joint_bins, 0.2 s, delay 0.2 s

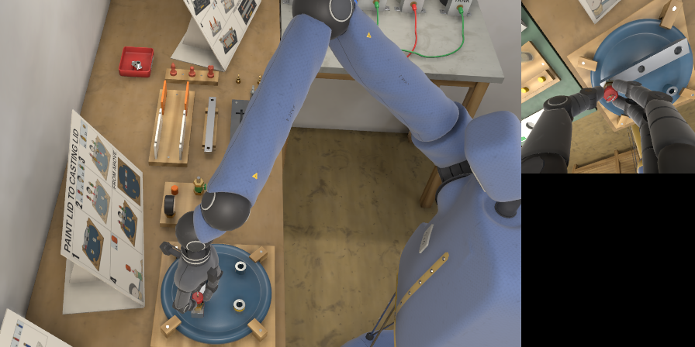R joints 135 0 -121 104 -49 36 -53, 646 174 126, 0 0 -100, -38 -93 0, 12, tips 0 -17 176, 15 16 177, -15 18 178. Torso joints 499. Base. Camera 467 826 1389, 6 -63 -77, -98 -19 7

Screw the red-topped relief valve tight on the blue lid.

121 131 136 127 116 124 200 0 128 128 128 128 128 128 128 128 128 128 128 128 128
